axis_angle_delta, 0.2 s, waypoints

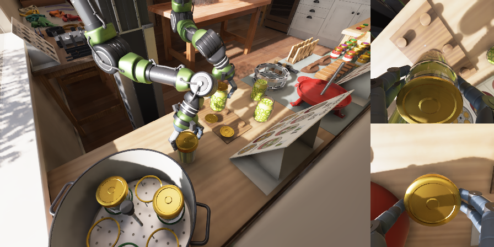R 473 -92 119, 0 0 -100, 6 100 0, 83, tips 0 -51 145, 12 50 146, -12 49 146. L 384 174 157, 0 0 -100, 74 67 0, 69, tips 0 43 145, 12 -43 146, -12 -44 146. Base. Camera 787 -332 641, -54 41 -73, 62 79 -2

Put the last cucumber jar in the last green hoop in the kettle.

right position: -0.2 -0.1 0.9; rotation: -0.40 0.91 0.00 0.1; gripper: 6.9; thumb: 0.0 3.4 -0.5; index: 0.0 -2.8 -0.3; middle: 0.0 -2.7 -0.3
left position: 0.1 0.0 0.2; gripper: 5.5; thumb: 0.0 -3.3 -0.8; index: 0.0 2.6 -0.5; middle: 0.0 2.8 -0.5
base: 0.0 0.0 0.0
